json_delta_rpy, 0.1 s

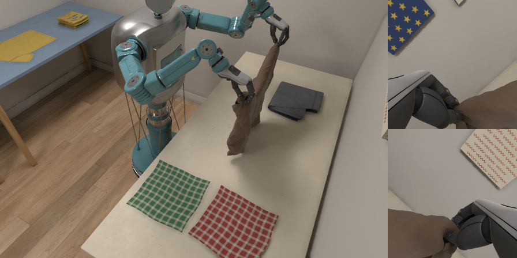R 624 -285 1212, 20 1 -98, 98 1 20, 0, tips 16 53 121, 21 70 125, 4 66 124. L 619 186 1212, 20 0 -98, -98 -1 -20, 0, tips 13 -37 125, 21 -46 124, 6 -50 125. Base. Camera 861 -1068 1852, -34 62 -71, 87 49 0

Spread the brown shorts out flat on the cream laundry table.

{"right": {"position": {"x": 8.8, "y": -0.5, "z": 0.7}, "rotation": {"roll": -0.1, "pitch": -1.1, "yaw": -0.2}}, "left": {"position": {"x": 9.8, "y": 0.0, "z": 0.5}, "rotation": {"roll": 0.2, "pitch": -1.3, "yaw": 0.0}}}
